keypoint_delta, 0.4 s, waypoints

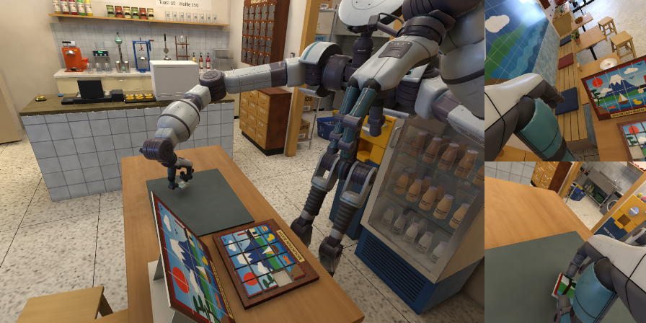R -237 624 936, 1 100 0, 57 -1 82, 22, tips 25 28 134, 26 87 135, 9 55 80. L 220 162 422, 0 100 0, 75 0 66, 119, tips 22 14 152, 30 -130 154, 6 -130 154. Base. Camera 666, 2 47 88, 100 -5 0

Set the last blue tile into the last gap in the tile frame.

R578497412521500508477500492t501513496i502487495m500500500 L500499500500501499500500499 B500500500
